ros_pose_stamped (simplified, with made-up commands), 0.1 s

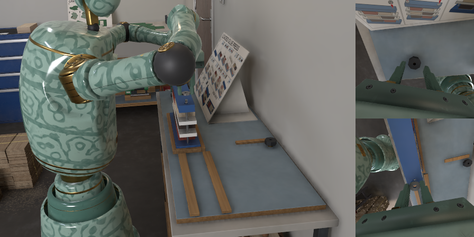R 403 -155 216, 0 0 -100, 100 -2 0, 27. L 411 341 66, 0 0 -100, -34 -94 0, 47. Base. Camera 279 -1198 572, 8 92 -39, 99 -11 -5
right_pose: {position: {x: 0.4026, y: -0.1552, z: 0.2161}, orientation: {x: -0.713, y: -0.701, z: 0.001, w: 0.001}}
right_gripper: {position: 0.0265}
left_pose: {position: {x: 0.4106, y: 0.3411, z: 0.0662}, orientation: {x: 0.985, y: -0.172, z: 0.002, w: 0.000}}
left_gripper: {position: 0.0470}
base: {forward: 0.0000, left: 0.0000, turn_left: 0.000}

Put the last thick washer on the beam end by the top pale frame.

right_pose: {position: {x: 0.4029, y: -0.1553, z: 0.2018}, orientation: {x: -0.713, y: -0.702, z: 0.001, w: 0.000}}
right_gripper: {position: 0.0226}
left_pose: {position: {x: 0.4105, y: 0.3411, z: 0.0663}, orientation: {x: 0.985, y: -0.172, z: 0.002, w: 0.000}}
base: {forward: -0.0001, left: -0.0001, turn_left: 0.000}
